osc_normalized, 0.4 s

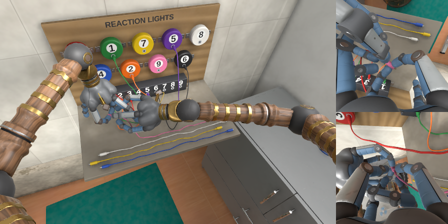R 708 170 185, 48 81 -35, -73 15 -66, 29, tips 0 -24 179, 25 0 179, 0 25 179, -26 0 178. L 731 206 160, -11 -16 -98, -84 55 0, 6, tips 0 12 163, 117 0 176, 0 -14 163, -116 0 177. Base. Camera 169 184 821, 60 -24 -77, -33 -94 4

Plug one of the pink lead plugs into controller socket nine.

[0.020, 0.032, -0.073, 0.000, 0.000, 0.000, 0.78, 0.000, 0.011, -0.004, -0.011, 0.000, -0.003, 0.000, -0.010, -0.003, 0.010, 0.000, -0.003, 0.000, 0.000, 0.000, 0.000, 0.000, 0.000, 1.00, 0.000, 0.000, 0.000, 0.000, 0.000, 0.000, 0.000, 0.000, 0.000, 0.000, 0.000, 0.000, 0.000, 0.000, 0.000]
